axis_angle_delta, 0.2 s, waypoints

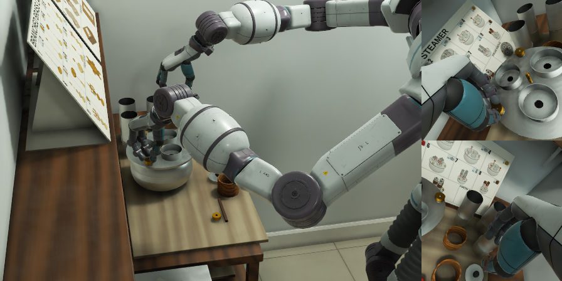R 781 -268 207, -1 0 -100, 100 6 -1, 32, tips 21 31 153, 34 84 155, 9 84 154. L 813 62 165, -1 0 -100, -90 45 1, 10, tips 20 -42 154, 34 -72 154, 9 -73 155. Base. Camera 452 1608 1174, 10 -85 -52, -99 -12 1

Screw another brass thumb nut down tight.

right position: 0.1 -0.1 -0.2; rotation: 0.10 0.99 -0.04 0.1; thumb: 0.0 0.0 0.0; index: 0.0 0.0 0.0; middle: 0.0 0.0 0.0
left position: 0.1 -0.3 -0.1; rotation: 0.01 -0.02 1.00 25.5; gripper: 0.9; thumb: 0.1 -0.1 0.0; index: 0.0 -0.1 0.0; middle: 0.0 0.0 0.0
base: 0.0 0.0 0.0
